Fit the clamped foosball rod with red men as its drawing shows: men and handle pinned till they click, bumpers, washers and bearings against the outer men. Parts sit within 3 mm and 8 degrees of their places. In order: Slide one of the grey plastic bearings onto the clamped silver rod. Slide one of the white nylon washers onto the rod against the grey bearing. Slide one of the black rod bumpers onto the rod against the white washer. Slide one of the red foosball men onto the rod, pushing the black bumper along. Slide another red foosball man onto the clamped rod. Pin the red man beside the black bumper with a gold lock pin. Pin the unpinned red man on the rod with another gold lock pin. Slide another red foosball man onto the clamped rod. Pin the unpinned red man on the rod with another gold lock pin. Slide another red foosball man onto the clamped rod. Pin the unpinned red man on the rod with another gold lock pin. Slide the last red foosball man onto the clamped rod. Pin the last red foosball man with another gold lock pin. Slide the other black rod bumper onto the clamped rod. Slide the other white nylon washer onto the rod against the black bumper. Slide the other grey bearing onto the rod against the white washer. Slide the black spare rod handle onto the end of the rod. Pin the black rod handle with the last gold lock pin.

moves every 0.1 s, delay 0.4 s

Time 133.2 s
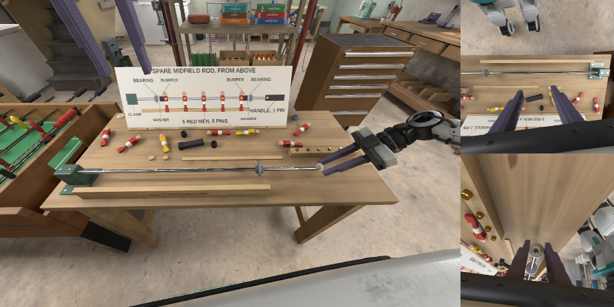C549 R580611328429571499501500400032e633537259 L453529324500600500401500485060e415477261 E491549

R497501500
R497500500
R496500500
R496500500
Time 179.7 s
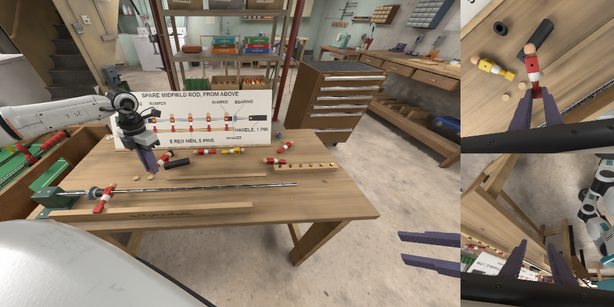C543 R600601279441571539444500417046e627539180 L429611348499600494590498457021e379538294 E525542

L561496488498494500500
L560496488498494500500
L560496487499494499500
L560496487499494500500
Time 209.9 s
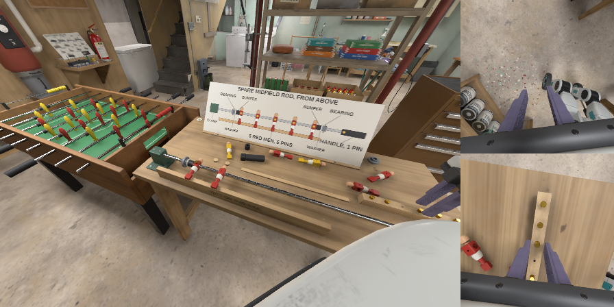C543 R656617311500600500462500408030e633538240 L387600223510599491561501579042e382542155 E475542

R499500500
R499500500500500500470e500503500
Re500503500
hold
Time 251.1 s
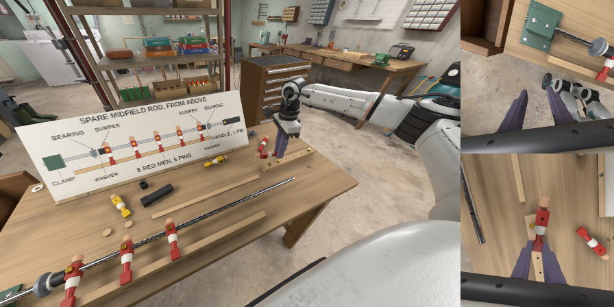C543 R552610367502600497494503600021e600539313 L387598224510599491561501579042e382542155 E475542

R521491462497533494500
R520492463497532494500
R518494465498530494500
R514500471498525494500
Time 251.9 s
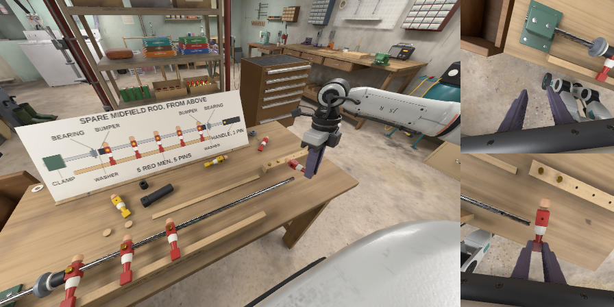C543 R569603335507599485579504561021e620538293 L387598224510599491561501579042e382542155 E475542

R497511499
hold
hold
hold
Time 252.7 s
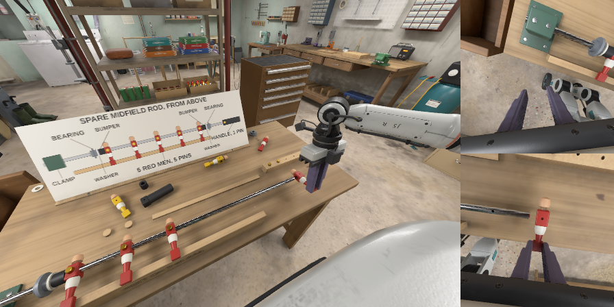C543 R571611327509598482591500541021e622539290 L387598224510599491561501579042e382542155 E475542

R496500498
R494500497500500500500
R493500496
R491500496
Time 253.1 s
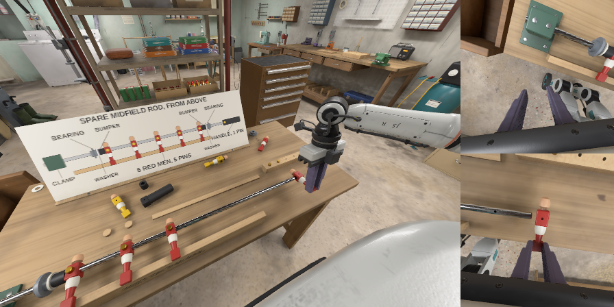C543 R570611326509598482591500541021e622539291 L387598224510599491561501579042e382542155 E475542

R488500495
R483500492e495498508
R477500489e491497513
R471500487
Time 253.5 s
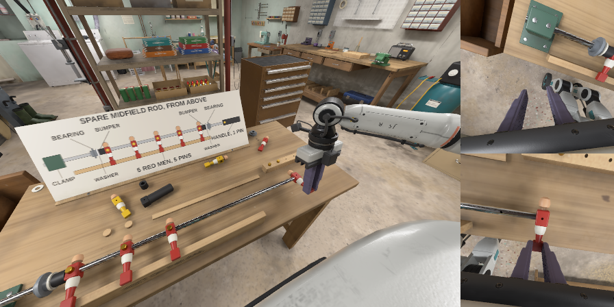C543 R567611325509598482591499542021e621539292 L387598224510599491561501579042e382542155 E475542

R464500483
R458500480
R453500479
R451500478
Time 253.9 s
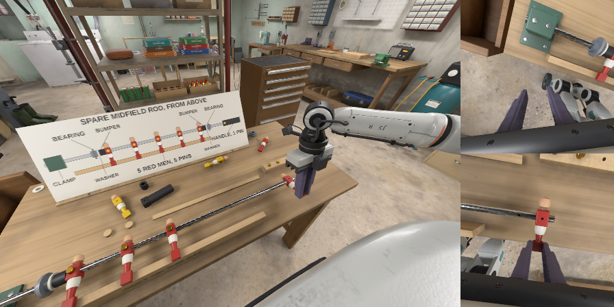C543 R558611321510598482591499542021e618539296 L387599224510599491561501579042e382542155 E475542

R450500477
R450500476e455501528
R450500476
R451500477
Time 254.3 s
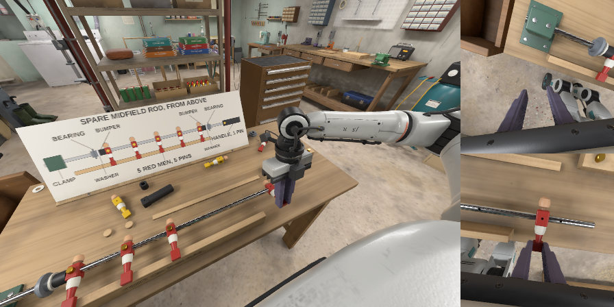C543 R539611312510598482591498542021e608541307 L387599224510599491561501579042e382542155 E475542

R453501478
R456500480
R461500482
R467500485
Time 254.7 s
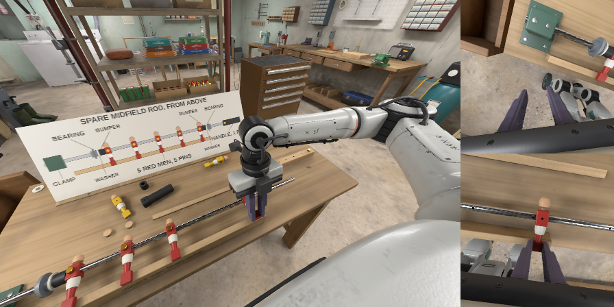C543 R517611302510598482591498542021e587542320 L387599224510599491561501579042e382542155 E475542

R475500489
R482500492
R488501495
R494501497
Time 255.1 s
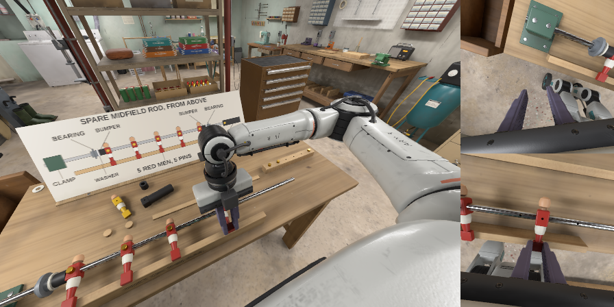C543 R498611294510598482591498542021e566544326 L387599224510599491561501579042e382542155 E475542

R498502499503500502500
R500504500505500503500
hold
hold
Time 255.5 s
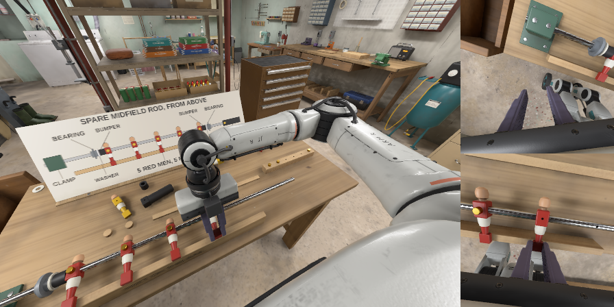C543 R491611290509598482591499542021e556544326 L387599224510599491561501579042e382542155 E475542

R500500500
hold
R500500500500500500521
hold
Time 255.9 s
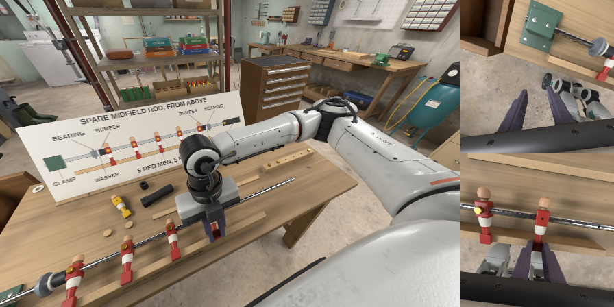C543 R490612290506599487591500542021e556544326 L387599224510599491561501579042e382542155 E475542

hold
hold
hold
hold
R500499500
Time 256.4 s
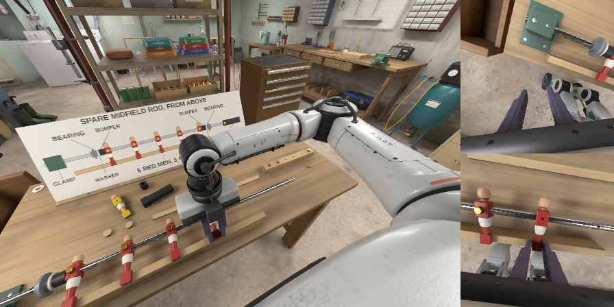C543 R490612290507599487591500542036e556544326 L387599224510599491561501579042e382542155 E475542

R500493500
R501485501500500500488e499488500
R509481508501502499500
R518483517501504500500
R530491529501506500500
R541499539502509499500
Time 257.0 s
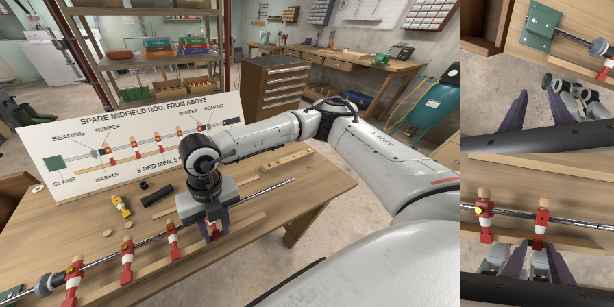C543 R490611290506599487591500542042e556544326 L387599224510599491561501579042e382542155 E475542

R545504542502510499500
R545505542502510499500
R545504543503510499500
R545503543503510500500
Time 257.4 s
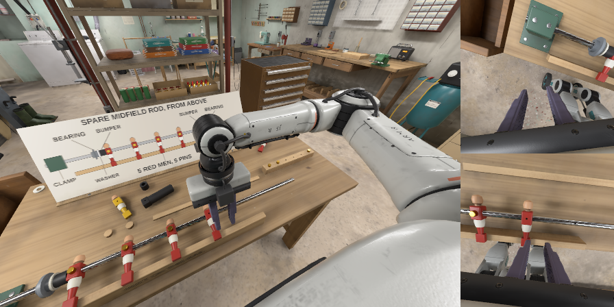C543 R498605298506599488593499536030e567539326 L387600224510599491561501579042e382542155 E475542

R545504543503510500500
R545504543502509499500
R545504543502509499500
R544504542503510500500
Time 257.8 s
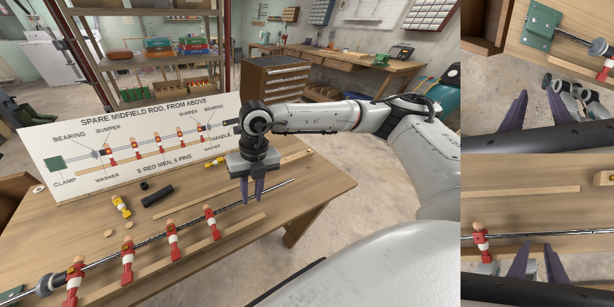C543 R516607314505599490597498523030e590540318 L387600224510599491561501579042e382542155 E475542

R544503543503510500500
R545503543503510499500
R545504543503510500500
R545504543503510500500
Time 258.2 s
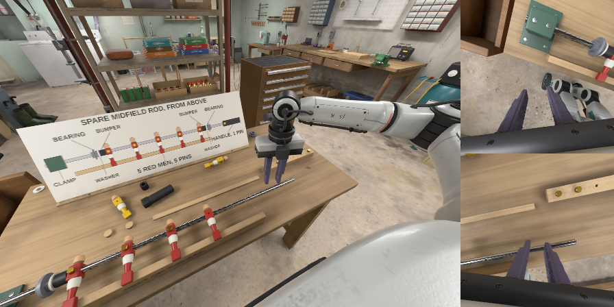C543 R539609335503600492600497506030e605540309 L387600224510599491561501579042e382542155 E475542

R545504543503510500500e500498501
R544504543503510500500e497497504
R543503542502510500500
R541503540502509500500
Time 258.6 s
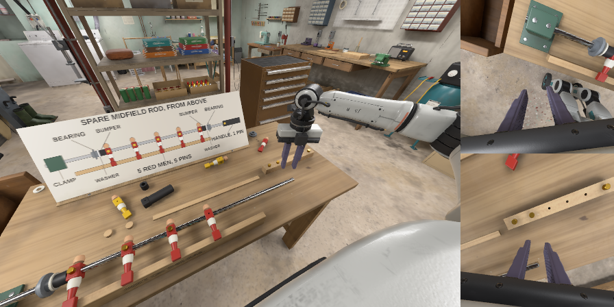C543 R559610354502600495600498491030e611540304 L387600224510599491561501579042e382542155 E475542

R534503535503507500500
R527502528503506500500
R518501519502504499500
R510501512501503499500
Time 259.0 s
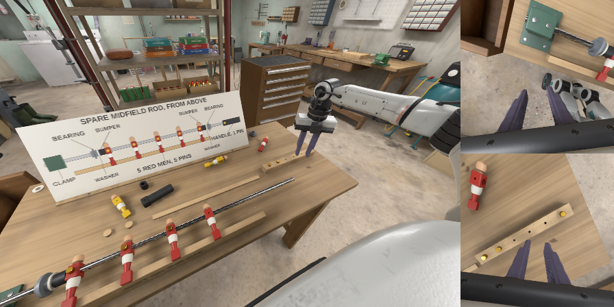C543 R579611373500600497597499475030e609539306 L387599224510599491561501579042e382542155 E475542

R503501506
R500500502
hold
hold
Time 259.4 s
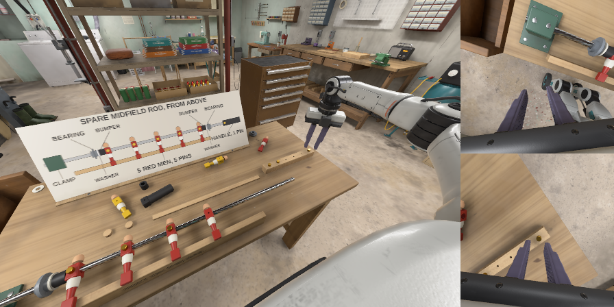C543 R592612385499600499594500466030e603540311 L387599224510599491561501579042e382542155 E475542

hold
hold
R499500501
hold
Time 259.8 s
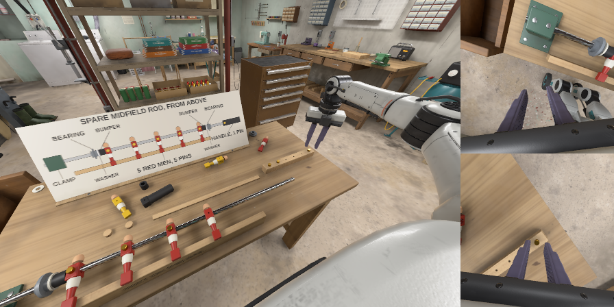C543 R594612386500600500594500465030e602540312 L387599224510599491561501579042e382542155 E475542

hold
hold
R500503500
R500506500
R500509500
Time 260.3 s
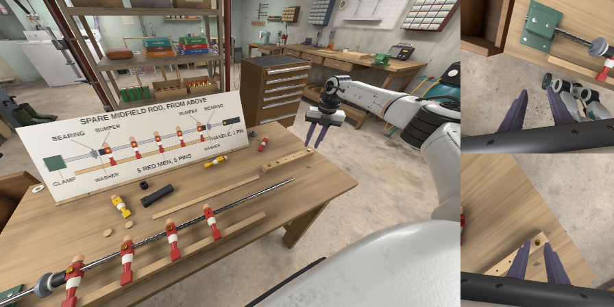C543 R593612387500600500594500465030e601540312 L387599224510599491561501579042e382542155 E475542

R500511499
R500511499
R500509500
R500506500
R500503500
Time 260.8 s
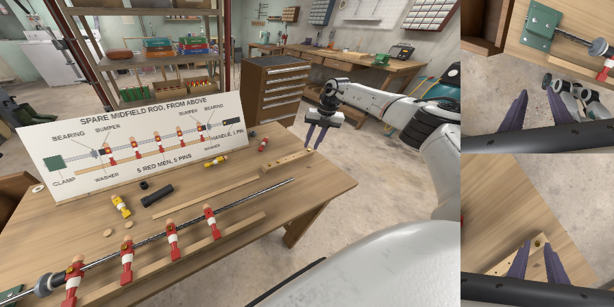C543 R593615387500600500594500465030e601541312 L387599224510599491561501579042e382542155 E475542

hold
R500500500500500500470
hold
hold
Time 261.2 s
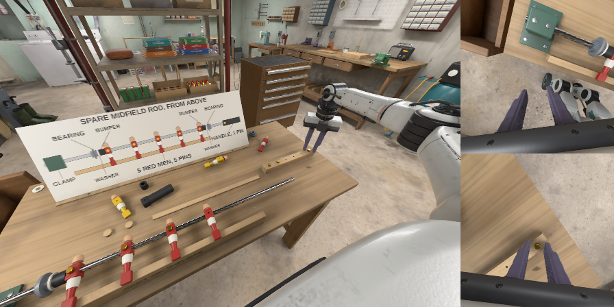C543 R593619386500600500594500465030e601543312 L387599224510599491561501579042e382542155 E475542

hold
hold
hold
hold
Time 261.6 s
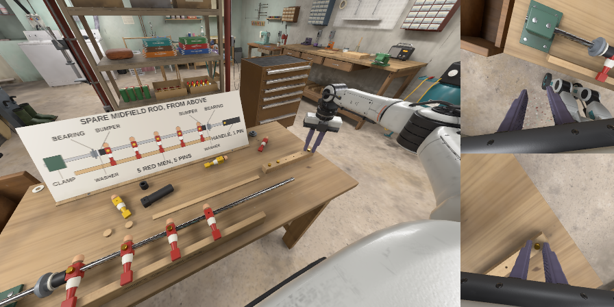C543 R593619386500600500594500465014e601543312 L387599224510599491561501579042e382542155 E475542

hold
R500492500
R500483500
R499474500
R497468498500498500500
R485473488500489500500
R470483477500479500500
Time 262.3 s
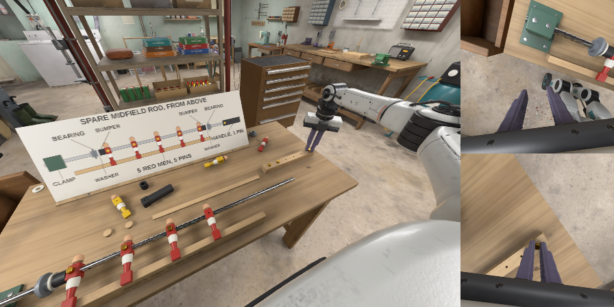C543 R593617386500600500594500465012e601542312 L387599224510599491561501579042e382542155 E475542

R460491469499472500500
R454494465499468500500
R451496463499466500500
R450496462498466501500e503497498
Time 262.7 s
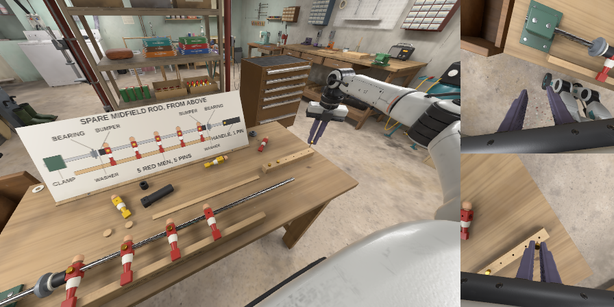C543 R590605384500600501596500472012e604538310 L387599224510599491561501579042e382542155 E475542

R450496462498466501500e499497501
R450497463499466501500e495498505
R450497463499466500500e490499508
R450496462499466500500e486499511
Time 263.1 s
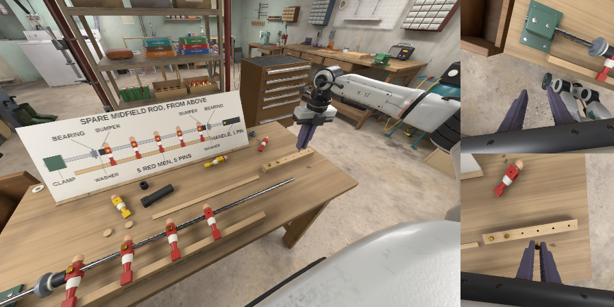C543 R571602370501600502598499518012e610538305 L387599224510599491561501579042e382542155 E475542

R450496462498466500500e483498514
R451496463498466500500e478498517
R451496463499466501500e473497518
R451496463499466501500
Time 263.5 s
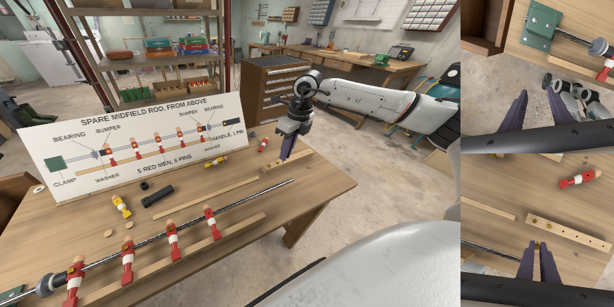C543 R549601354501600501576499565012e608538307 L387600224510599491561501579042e382542155 E475542

R451495463499466500500
R451496463499466500500
R451496463499467501500
R451496463499467501500
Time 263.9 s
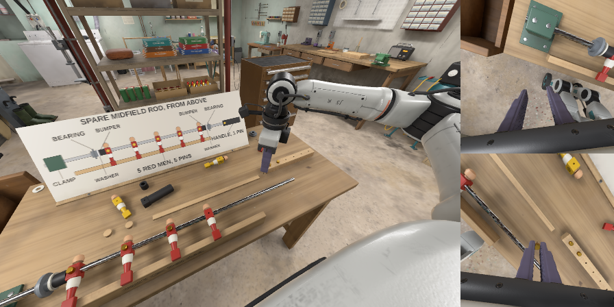C543 R527598337501600501533499594012e598536314 L387599224510599491561501579042e382542155 E475542

R451496464500467501500e448495511
R454497466500468501500e447494506
R467502475499477500500
R482508486499488500500
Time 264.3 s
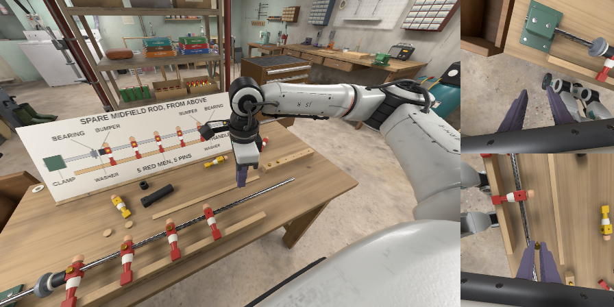C543 R505596321501600500481500598012e579535323 L387599224510599491561501579042e382542155 E475542

R493507495500495501500
R499503499500499501500
hold
hold
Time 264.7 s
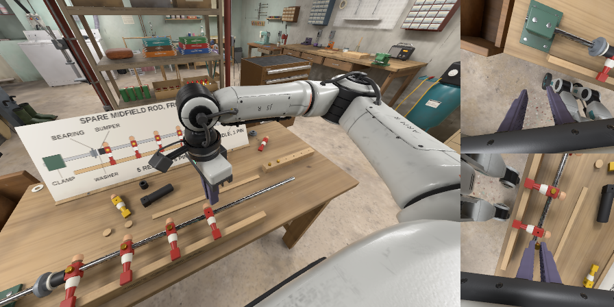C543 R486595307502600500440501580012e558532326 L387598224510599491561501579042e382542155 E475542

R499503500 Le501495498
R499506499501500500500
R499507498
R499507499
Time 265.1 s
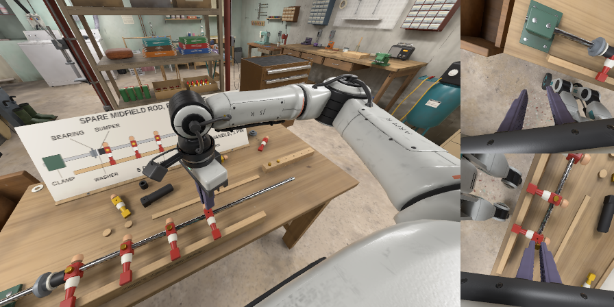C543 R484597305501600500436500577012e556534326 L387598224510599491561501579042e382542155 E475542

R499506500
R499506500
R500508500
R500509500
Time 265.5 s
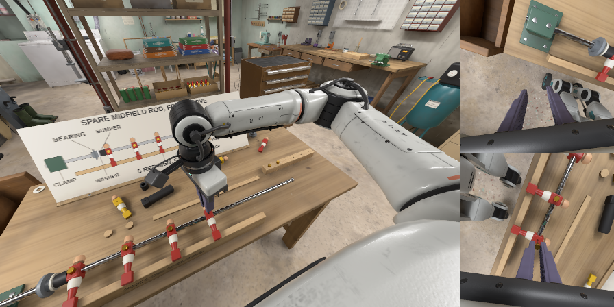C543 R484600305501600501436500577012e555535327 L387600224510599491561501579042e382542155 E475542

R500507500
hold
hold
R499504500
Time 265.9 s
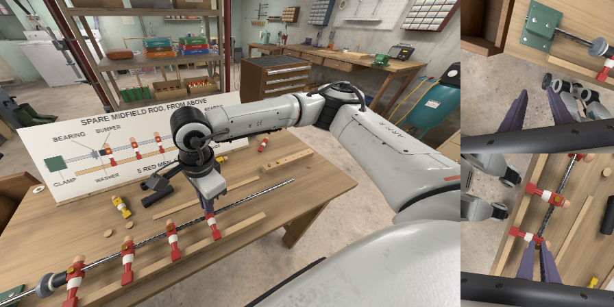C543 R483603305501600501436500577012e555537327 L387600224510599491561501579042e382542155 E475542

R499508500501500500500
R500511500
R500511500501500500500
R500513501501500499500
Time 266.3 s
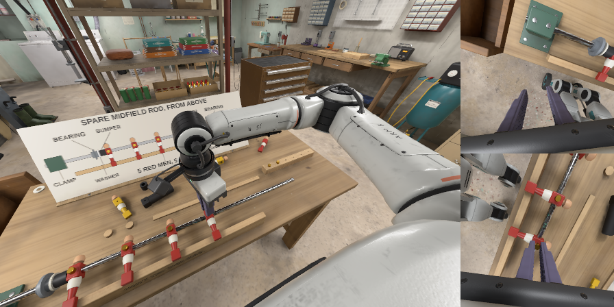C543 R483605305501600501436500577012e555538327 L387600224510599491561501579042e382542155 E475542

R500515501
R499511501
R500509501
hold
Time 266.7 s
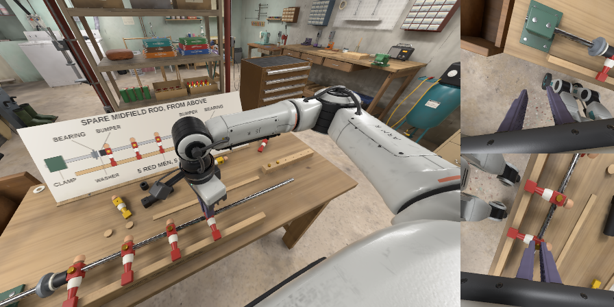C542 R483607305501600502437499577012e554539327 L387600224510599491561501579042e382542155 E475542

hold
R500505500
R500502500500500500518
R500501500
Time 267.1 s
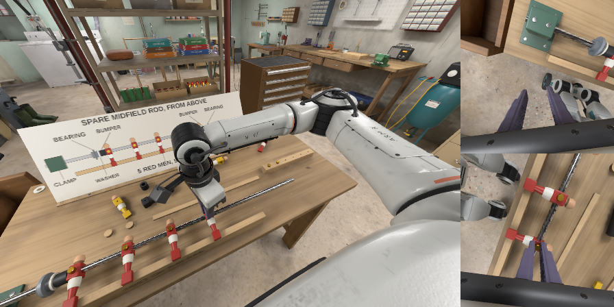C542 R483610305502600503436499577012e553540327 L387600224510599491561501579042e382542155 E475542

hold
hold
hold
hold
R500499500
